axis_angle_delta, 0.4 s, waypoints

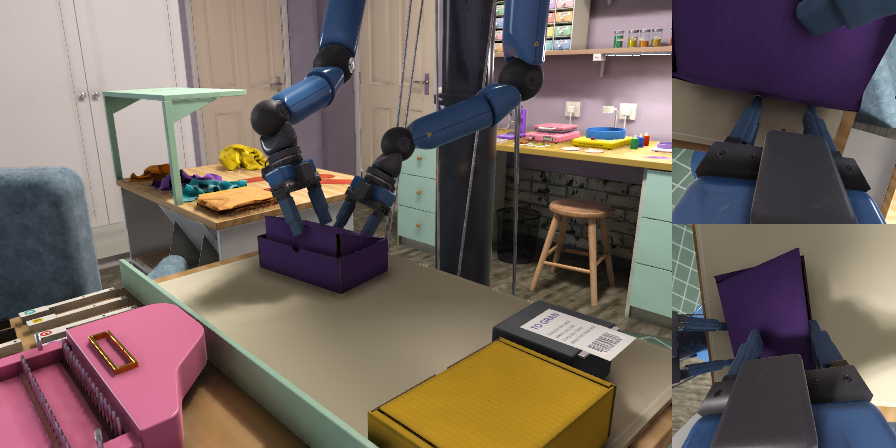R 566 -10 117, -1 43 -90, 100 -5 -3, 67. L 442 -10 60, 49 -25 -83, -5 -97 26, 60. Base. Camera 1333 670 423, -75 -60 -29, -62 78 -3

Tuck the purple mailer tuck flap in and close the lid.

right position: 1.3 0.0 -1.8; rotation: -0.01 -1.00 -0.02 2.7; gripper: 8.3
left position: 0.1 0.0 -0.1; rotation: 0.20 0.97 -0.10 0.1
base: 0.0 0.0 0.0
